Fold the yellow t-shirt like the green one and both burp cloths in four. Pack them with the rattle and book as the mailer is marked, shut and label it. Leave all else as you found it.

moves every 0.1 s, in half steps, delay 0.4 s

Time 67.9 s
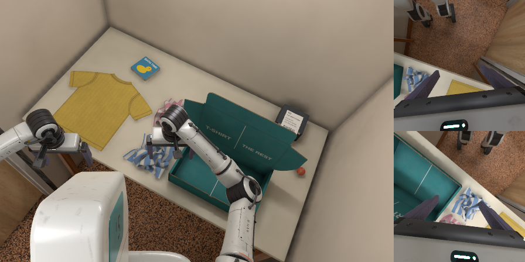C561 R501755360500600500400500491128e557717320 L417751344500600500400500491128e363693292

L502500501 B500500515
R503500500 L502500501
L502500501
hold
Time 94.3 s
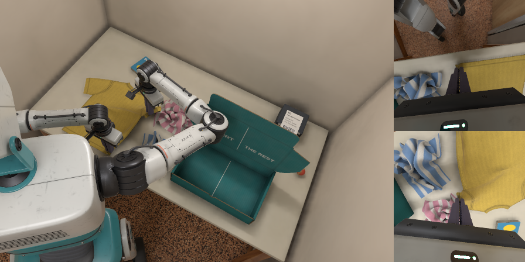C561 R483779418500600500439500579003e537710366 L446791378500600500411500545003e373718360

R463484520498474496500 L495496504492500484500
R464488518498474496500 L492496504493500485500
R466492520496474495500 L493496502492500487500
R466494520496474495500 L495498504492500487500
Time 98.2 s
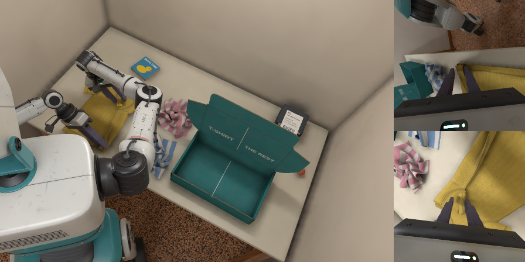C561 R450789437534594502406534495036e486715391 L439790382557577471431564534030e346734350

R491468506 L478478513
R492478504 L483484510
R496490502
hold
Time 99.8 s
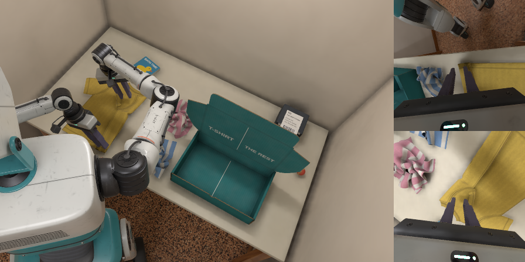C561 R456784439519598501402519494022e499712389 L440787380536592482418540541022e349726355

R488530496499500514500 L491520506512500521500
R472510494 L479508512506500512500
R452502494 L463502520502500507500
R438502494 L449502525502500507500
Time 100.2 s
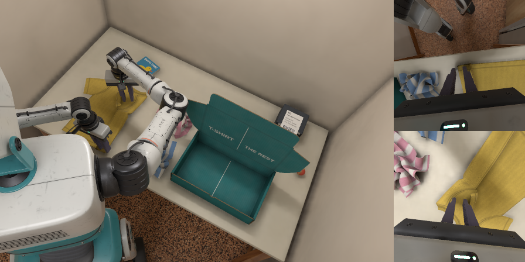C561 R458792439503600500400503494022e507716385 L441792380510599495411511545022e363721360

R432500497 L444500528504500505500
R432496502 L443498530502500504500e461482506
R437484508500498500500 L445486531500500503500e464480506
R445470514 L451474529e465482504
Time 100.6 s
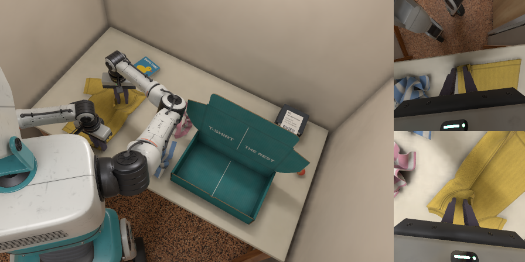C561 R450793438500600500400500494022e505718385 L435793383503600498411504545022e363720360

R458464516500498500500 L463470523
R472468511e474476511 L474472515
R485480507 L487482508
L496494502
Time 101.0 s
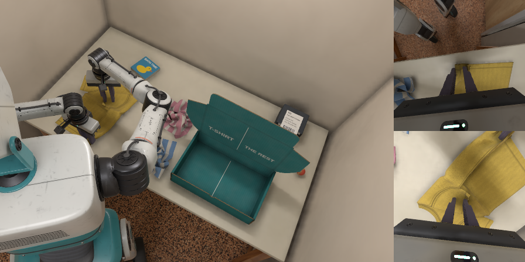C561 R434790440500600500400500493022e490717389 L422791390501600500411501545022e352716361

R500500500
hold
B500500501
B502500511
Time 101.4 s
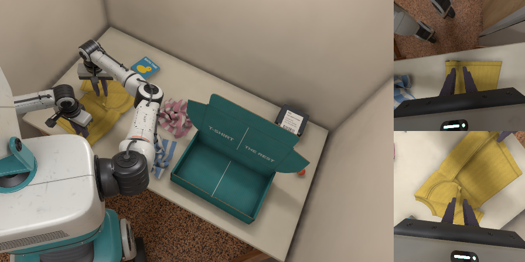C561 R430785441500600500400500493022e486714391 L418786392501600500411501545022e349714362

B504500528
R497502500500498500500 B506500544
R496500499 B507500551
L498500499 B506501547
R500500500 B504501534
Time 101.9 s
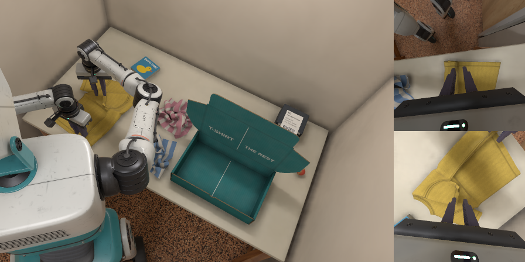C561 R427785442500600500400500490022e484714392 L416786393500600500410500543022e348714361

B502500516
R504500501
hold
L502500501
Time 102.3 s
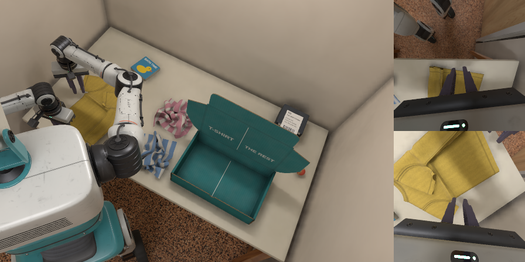C561 R403785443500600499403500475022e469714402 L400787393501600500404501529022e338714352

hold
hold
hold
R504504511500506500500 L494502511500506500500
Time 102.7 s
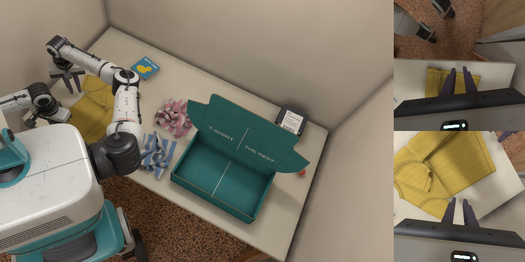C561 R402785443500600500403500474022e466714404 L399787393501600500404501528022e337714350

R509508522500512500500 L489506524500514500500
R512512534500516500500 L484510538500522500500
R515516543500520500503 L480514547500528500503
R516518549500524500500 L478514551502530501500
R516518546502524501504 L477514548502530501504
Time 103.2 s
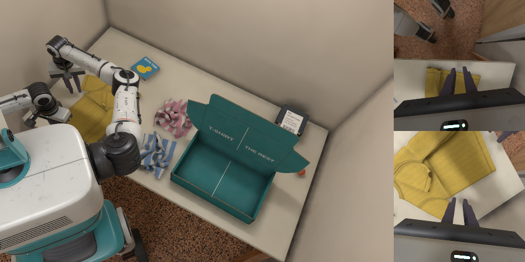C561 R403786445500600500403500477022e465714404 L398787394500600500405500531022e337714350

R513512537503518500500 L482510541500524500500
R510508527503512500500 L486506529502516501500
R505504516 L494502515503508500500
R502502504500502500500
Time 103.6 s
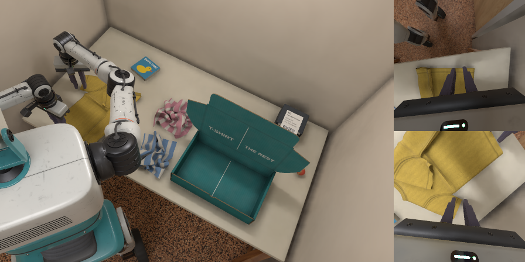C561 R405789453500600499400500491025e461713403 L394790403500600499412500548022e340713352

R500500500
hold
hold
R503512500 L497512500
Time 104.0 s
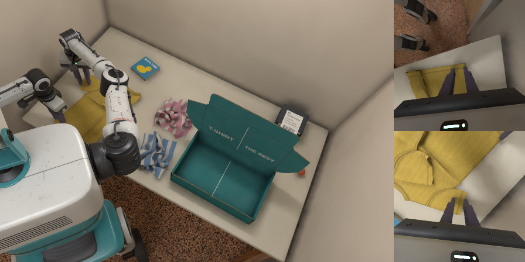C561 R408791459500600500400500501026e456712403 L391791410500600500419500559026e343713353

R504522501 L496522502
R503520500 L498520503
R500512500 L499514502
hold
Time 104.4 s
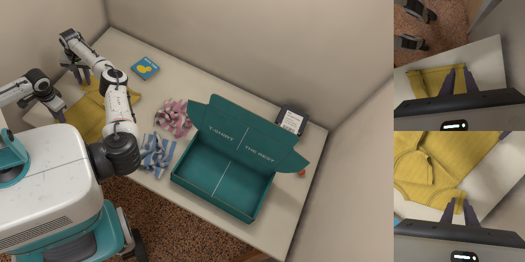C561 R408792459500600500400500501026e456713403 L391792410500600500419500559026e343713353

hold
R500506500500500500493 L500504500500502500493
hold
hold
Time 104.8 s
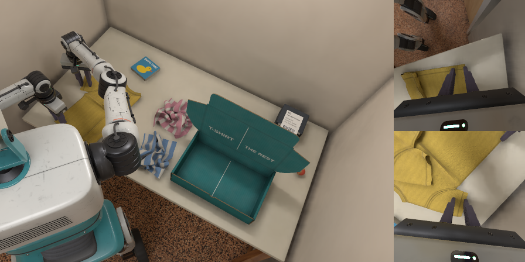C561 R408795459500600500400500501026e455714402 L390795410500600500419500559026e344714352

R500506500500500500504 L500504500500500500504
hold
hold
hold
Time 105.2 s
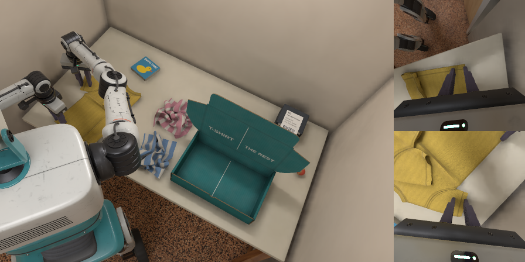C561 R408795459500600500400500501026e455714402 L390795410500600500420500560026e344714352

L498504499500498500497
R501506498498500499497
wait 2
R501506498500500500509
hold
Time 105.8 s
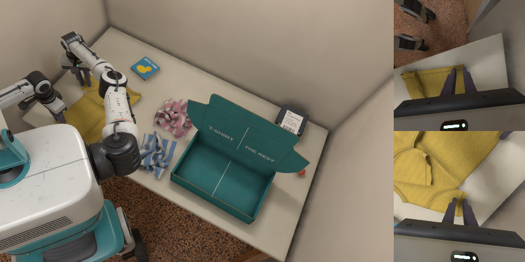C561 R408795459500600500400500501020e455714402 L390795410500600501419500559019e344714352

hold
R503506500498500499495 L500504500499500502495
R506506499 L501504498
R506506499500500500491 L502504497500500500491
